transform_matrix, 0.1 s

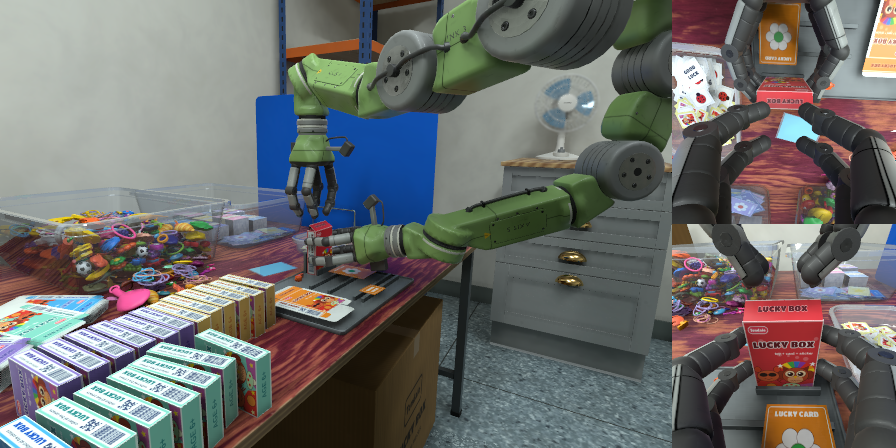R 544 -46 57, 98 3 -20, 3 -100 0, 59, tips 18 -37 147, 18 38 147, -18 38 147, -18 -37 147. L 570 -46 131, -1 0 -100, -2 100 0, 25, tips 18 20 146, 18 -21 146, -18 -20 146, -18 20 146. Base. Camera 98 622 269, 52 -83 -20, -85 -53 1
right matrix: 0.200 0.033 0.979 0.544 0.005 -0.999 0.033 -0.046 0.980 -0.002 -0.200 0.057; gripper: 0.059; thumb: 0.018 -0.037 0.147; index: 0.018 0.038 0.147; middle: -0.018 0.038 0.147; ring: -0.018 -0.037 0.147
left matrix: -1.000 -0.019 -0.009 0.570 -0.019 1.000 0.000 -0.046 0.009 0.000 -1.000 0.131; gripper: 0.025; thumb: 0.018 0.020 0.146; index: 0.018 -0.021 0.146; middle: -0.018 -0.020 0.146; ring: -0.018 0.020 0.146
base: 0.000 0.000 0.000

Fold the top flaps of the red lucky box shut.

right matrix: 0.199 0.032 0.979 0.544 0.005 -0.999 0.032 -0.046 0.980 -0.002 -0.199 0.057; gripper: 0.044; thumb: 0.018 -0.035 0.147; index: 0.018 0.034 0.146; middle: -0.018 0.034 0.146; ring: -0.018 -0.034 0.147
left matrix: -1.000 -0.019 -0.009 0.569 -0.019 1.000 0.001 -0.046 0.009 0.001 -1.000 0.122; index: 0.018 -0.021 0.147; ring: -0.018 0.021 0.146
